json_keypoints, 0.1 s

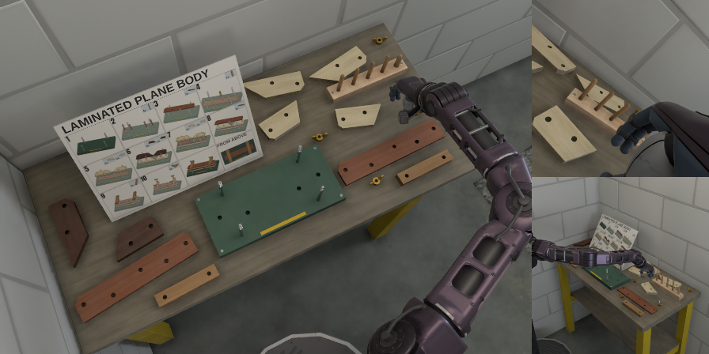R 370 -654 152, 0 0 -100, 84 -54 0, 29, tips 13 20 104, 20 61 105, 5 62 105, -8 34 55, -18 33 50. Base. Camera 241 -8 1177, 22 -27 -94, -75 -66 1
{"arm": {"points": [370.2, -653.9, 271.7, 349.7, -640.4, 151.8, 390.5, -666.6, 151.7], "thumb": [13.2, 20.3, 104.0], "index": [19.6, 61.3, 105.1], "middle": [5.0, 61.7, 104.6], "ring": [-8.5, 33.9, 55.2], "little": [-17.9, 33.1, 49.7]}, "base": [0.0, 0.0, 0.000]}

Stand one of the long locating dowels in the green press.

{"arm": {"points": [370.2, -667.1, 259.1, 351.9, -654.7, 139.0, 388.8, -680.1, 139.1], "thumb": [12.3, 21.4, 104.9], "index": [19.5, 57.4, 105.6], "middle": [5.0, 58.3, 105.1], "ring": [-8.5, 33.7, 56.0], "little": [-17.7, 33.1, 50.7]}}
